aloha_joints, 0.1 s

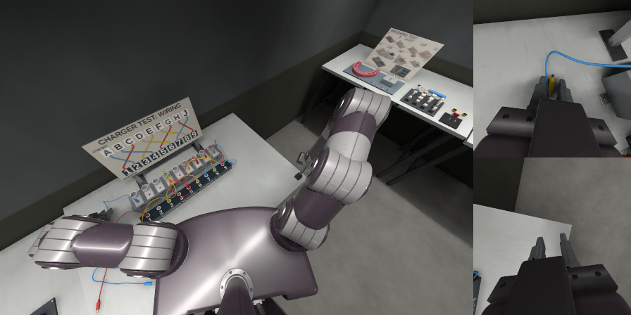R joints 37 27 36 114 0 -24 0, 366 -420 183, 37 -28 -89, -61 -80 0, 32. L joints 77 75 40 36 79 43 -139, 315 638 26, 70 8 -71, 12 -99 0, 25. Torso joints 843. Base. Camera 9 -9 905, 52 -8 -85, -15 -99 0
[1.347, 1.315, 0.696, 0.636, 1.376, 0.744, -2.418, 0.27, 0.651, 0.477, 0.620, 1.988, 0.000, -0.425, -0.001, 0.34, 0.843, 0.000, 0.000, 0.000]

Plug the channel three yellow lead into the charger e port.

[1.347, 1.320, 0.699, 0.632, 1.381, 0.741, -2.423, 0.27, 0.651, 0.477, 0.620, 1.988, 0.000, -0.426, -0.001, 0.34, 0.844, 0.000, 0.000, 0.000]
